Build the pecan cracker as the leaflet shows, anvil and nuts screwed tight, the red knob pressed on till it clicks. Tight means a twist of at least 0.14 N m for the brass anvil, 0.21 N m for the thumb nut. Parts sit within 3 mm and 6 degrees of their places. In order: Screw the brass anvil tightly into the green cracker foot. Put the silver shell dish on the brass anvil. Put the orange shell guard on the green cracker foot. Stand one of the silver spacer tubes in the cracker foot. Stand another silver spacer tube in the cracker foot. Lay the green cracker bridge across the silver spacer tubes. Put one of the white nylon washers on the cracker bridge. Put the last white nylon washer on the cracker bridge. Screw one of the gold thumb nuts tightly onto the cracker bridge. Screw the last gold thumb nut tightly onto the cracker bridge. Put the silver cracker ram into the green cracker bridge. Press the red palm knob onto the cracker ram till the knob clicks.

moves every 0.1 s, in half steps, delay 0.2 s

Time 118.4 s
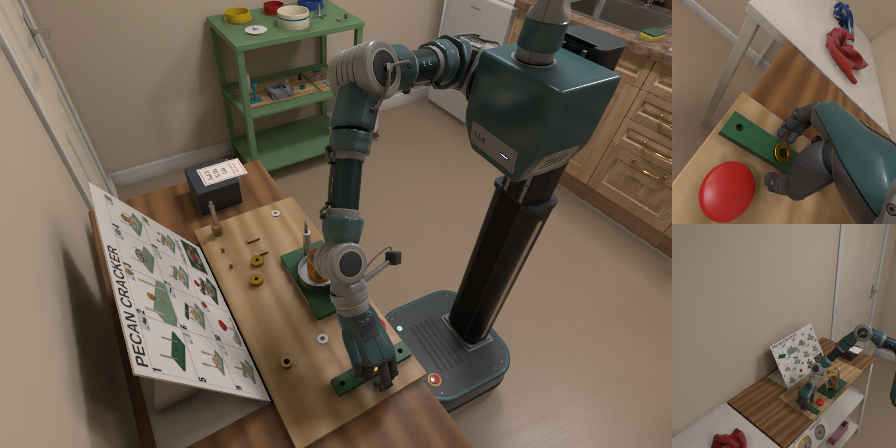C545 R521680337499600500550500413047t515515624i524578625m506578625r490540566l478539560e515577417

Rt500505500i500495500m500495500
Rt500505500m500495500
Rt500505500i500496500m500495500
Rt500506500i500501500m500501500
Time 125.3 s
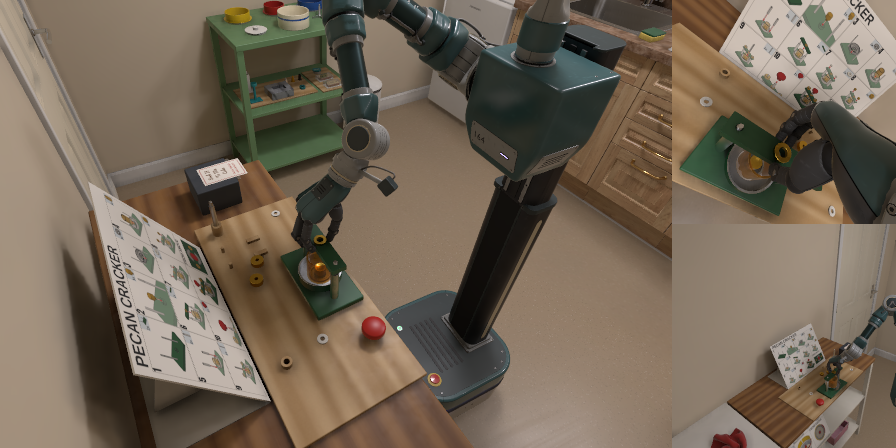C545 R496653390501600502413502451028t515528624i523570625m506570625r490543556l478542551e504549463

R502502500
hold
hold
R502502498t500511497i500496499m500495499
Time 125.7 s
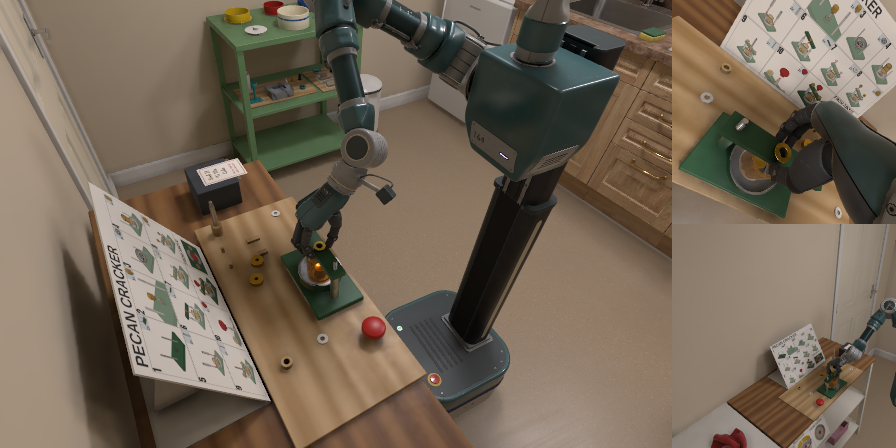C545 R496657390501600502413502451028t515528624i523570625m506570625r490543556l478542551e501554463

Rt500504499i500499500m500498500
Rt500499500i500501500m500501500
Rt500499500i500501500m500501500
Rt500498500i500502500m500502500
R504500501t500498500i500503500m500503500
Rt500493500i500506500m500505500r500499501l500499501
Rt500493500i500504500m500503500r500497503
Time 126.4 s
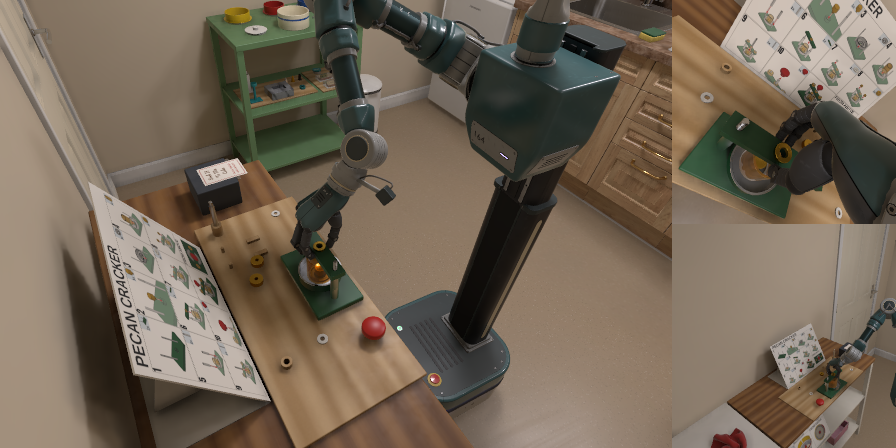C545 R496657390501600502413502451031t515525624i524572625m506571625r490543556l478542551e501554463

Ri500501500r500498506l500499504
Rl501497505
R502496498r500500503l501499506
R502486498r500500502e496506513
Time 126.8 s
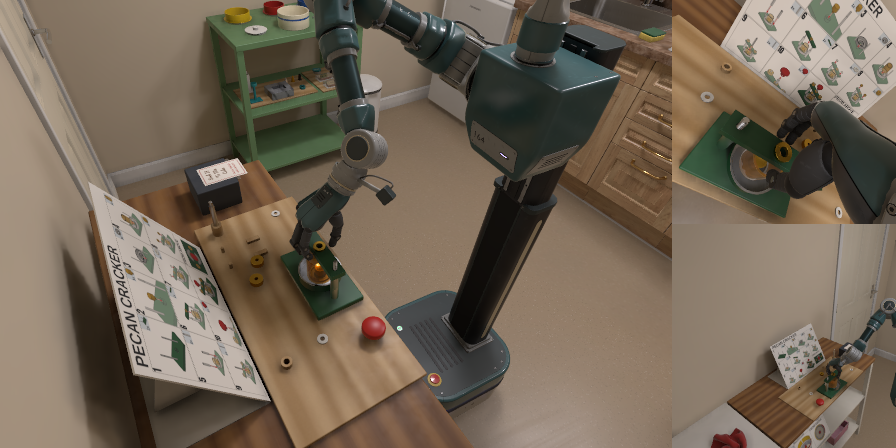C545 R496657390501600502413502451043t515519624i524576625m506575625r490540559l478541552e501554463

R502474498r500500502l500501503e491510527
R504470501r500500502l500500502e493510527
R504474501r500500502e496504522
R502484498r500500502e498502512
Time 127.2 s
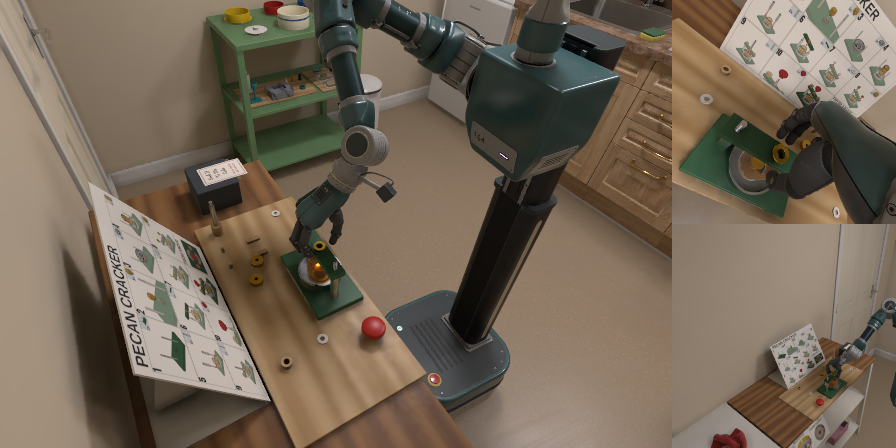C545 R496653390501600502413502451043t515518624i524575625m506575625r490540563l479540558e500555467

Rr500500502
hold
hold
Rt500499500i500502501
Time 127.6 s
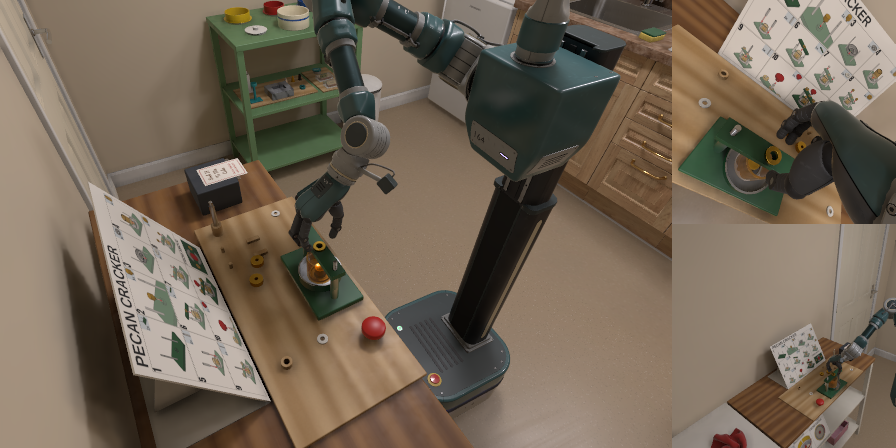C545 R496651390501600502413502451043t515518624i524575625m506575625r490540566l478539559e500555469

Rt500493501i498509502m499491497
Rt500482501i495520501m499477480
Rt500475499i494524499m499470461
Rt501477498i494520497m500479456
Rm501492474
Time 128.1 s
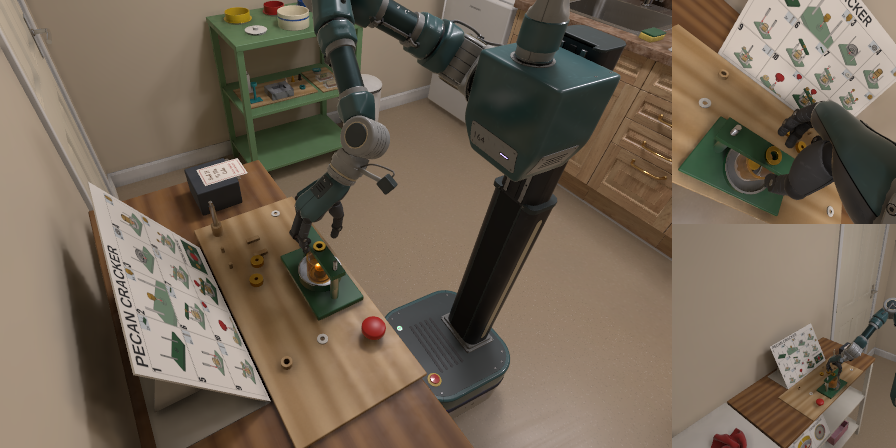C545 R496651390501600502413502451050t515511625i522586627m506564619r490540566l478539559e500555469

Rm501499488
Rm501500495
hold
R504490491500502500500t499510501i499495501
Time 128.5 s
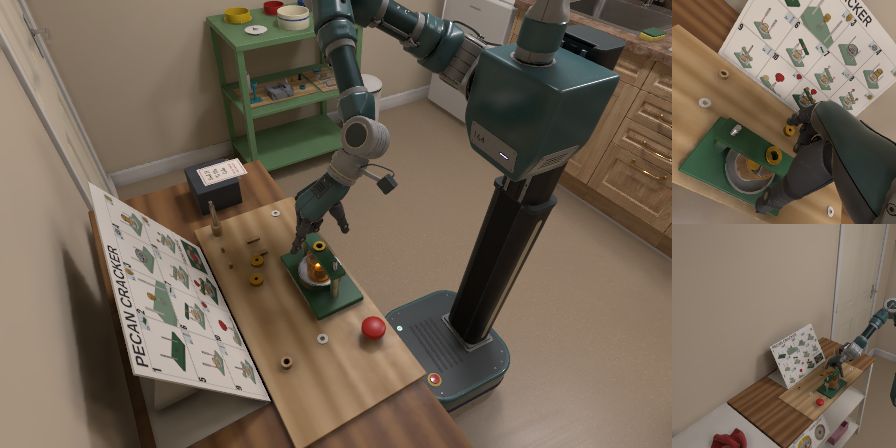C545 R496651390501600502413502451071t515488623i516605624m506544578r490540566l478539559e500555469

R504476476t499515501i499489501
R505472450500504500500t500515499i500488501
R506484420500508502500t500511493i500488495
R507496396500510502500t501511487i500487488e504524409
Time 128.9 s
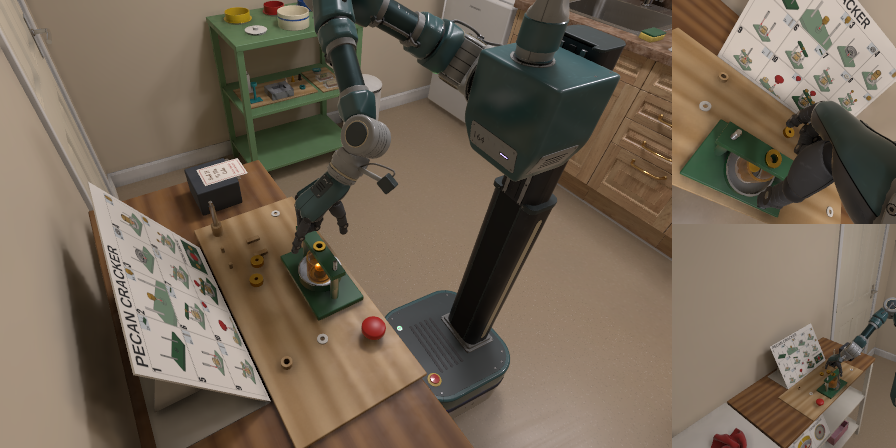C545 R496649388501600502413502451060t515497624i515599625m507544574r490540566l478539559e501554467

R506502389498510502500t501510485i501487483e491560415
R504514397498510502500t501510488i501489487e490574423
R504536411498508502500t500506494i501490494
R506558432498506502500i500497499
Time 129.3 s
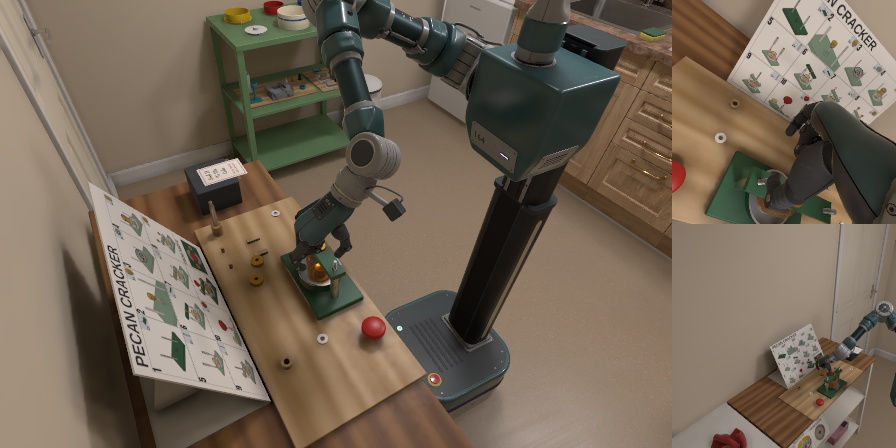C545 R497647368501600501410501457035t516513612i515580614m507544574r490540566l478539559e502559451

R506576456498504502500t500505500i500496500e497578451
R504588480i500498500e489586472
R501592496e486592487
R500584500t500501499i500497499r500500499e489586496
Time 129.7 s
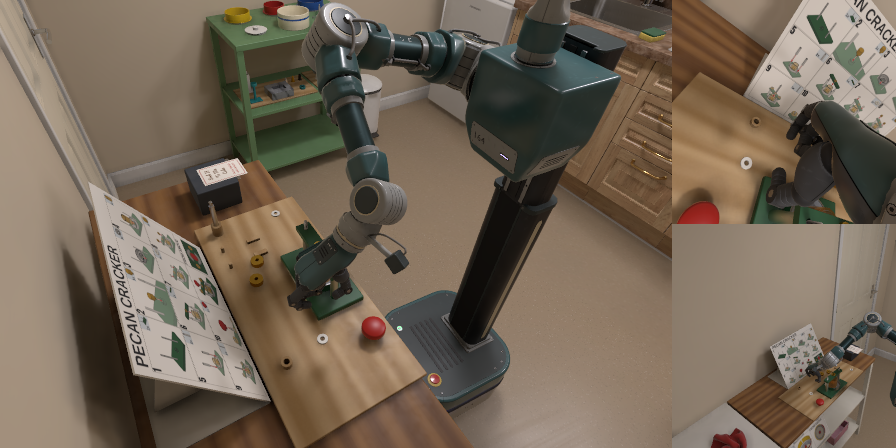C545 R498660353500600501408501461023t516520607i517572608m507544574r490540566l479539559e501578436

R502568502t500499500i500500499r499500500
R502544500t500500499i500499499r499500500
R504520501t501501500i500501500r500500501
Ri500501501
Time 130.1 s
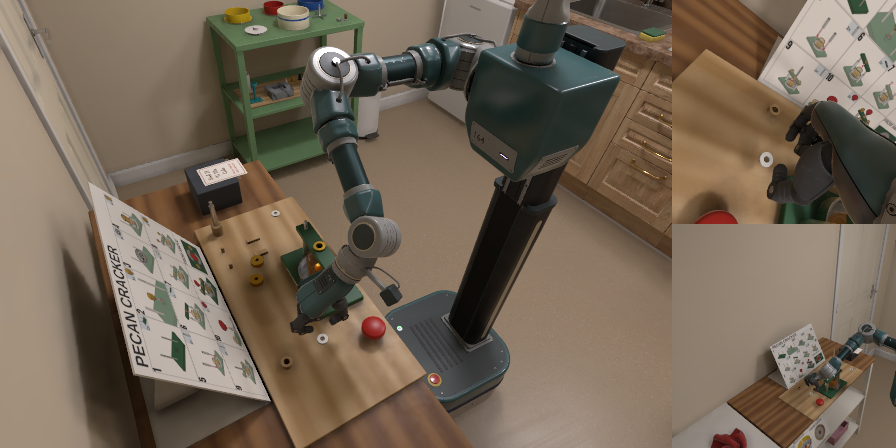C545 R497675353500600500408500461019t516522606i517569607m507544574r490540566l478539559e500590435

hold
hold
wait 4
R504512499502502500500
R506526499
